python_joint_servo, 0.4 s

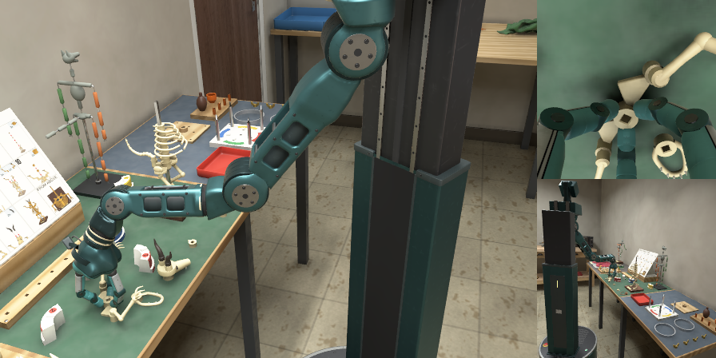R joints 40 31 60 21 -56 146, 504 -319 799, 0 -1 -100, -97 22 0, 18, tips 0 -17 153, 14 8 153, -15 9 152. Torso joints 704. Base. Camera 760 601 1592, -54 -68 -50, -77 64 -4
arm.servo_j([0.703, 0.534, 1.047, 0.359, -0.972, 2.552])
arm.gripper.move(0.018)
arm.move_thumb(0.000, -0.017, 0.153)
arm.move_index(0.014, 0.008, 0.153)
arm.move_middle(-0.015, 0.009, 0.152)
torso.move(0.704)
base.move(0.000, 0.000, 0.000)

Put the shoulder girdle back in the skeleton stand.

arm.servo_j([0.706, 0.526, 1.122, 0.346, -1.035, 2.576])
arm.gripper.move(0.003)
arm.move_thumb(0.000, -0.001, 0.144)
arm.move_index(-0.004, -0.002, 0.141)
arm.move_middle(0.003, -0.002, 0.141)
